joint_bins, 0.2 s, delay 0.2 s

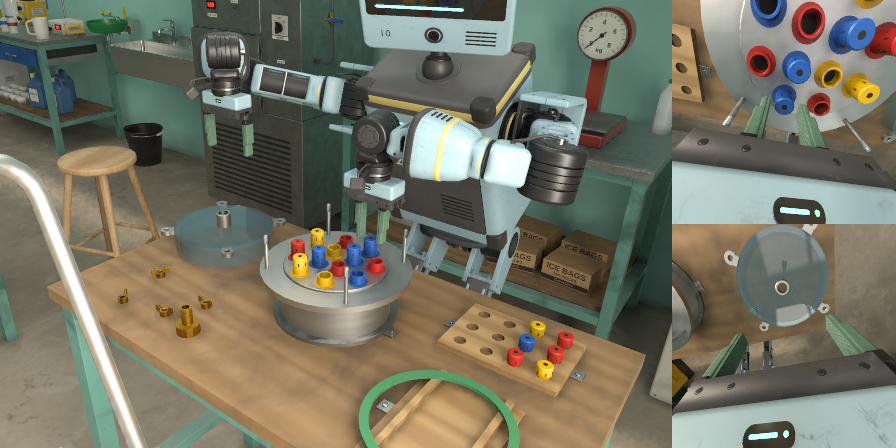R joints 132 63 -81 109 -75 109 -131, 444 -338 1096, 0 0 -100, 0 -100 0, 110. L joints 123 26 -87 105 -82 94 -99, 453 70 1003, -1 -1 -100, 1 -100 1, 37. Torso joints 411. Base. Camera 1315 649 1522, -71 -55 -43, -62 79 1

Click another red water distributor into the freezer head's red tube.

127 128 127 128 127 127 128 255 131 147 129 134 133 132 116 87 130 128 128 128
